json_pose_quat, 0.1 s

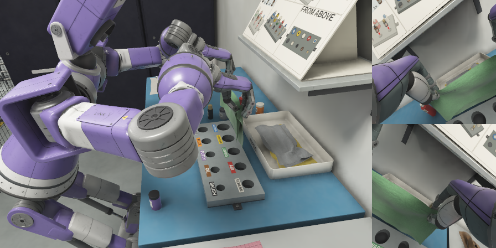R 531 -104 223, 24 0 -97, 97 1 24, 0, tips 17 38 123, 22 50 125, 4 46 125, -13 47 122. L 530 77 242, 24 1 -97, -97 -1 -24, 0, tips 14 -38 124, 17 -51 125, 4 -49 124, -12 -47 122. Base. Camera 325 -750 597, 6 85 -52, 99 -12 -8
{"right": {"position": [0.531, -0.104, 0.223], "rotation": [0.087, 0.699, 0.705, 0.084], "gripper": 0.000, "thumb": [0.017, 0.038, 0.123], "index": [0.022, 0.050, 0.125], "middle": [0.004, 0.046, 0.125], "ring": [-0.013, 0.047, 0.122]}, "left": {"position": [0.530, 0.077, 0.242], "rotation": [0.089, -0.704, 0.699, -0.085], "gripper": 0.000, "thumb": [0.014, -0.038, 0.124], "index": [0.017, -0.051, 0.125], "middle": [0.004, -0.049, 0.124], "ring": [-0.012, -0.047, 0.122]}, "base": [0.000, 0.000, 0.000]}

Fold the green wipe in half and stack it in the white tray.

{"right": {"position": [0.532, -0.104, 0.222], "thumb": [0.017, 0.055, 0.116], "index": [0.020, 0.039, 0.120], "middle": [0.005, 0.041, 0.122]}, "left": {"gripper": 0.001, "thumb": [0.018, -0.058, 0.115], "index": [0.019, -0.037, 0.119], "middle": [0.005, -0.043, 0.121]}, "base": [0.000, -0.008, 0.000]}
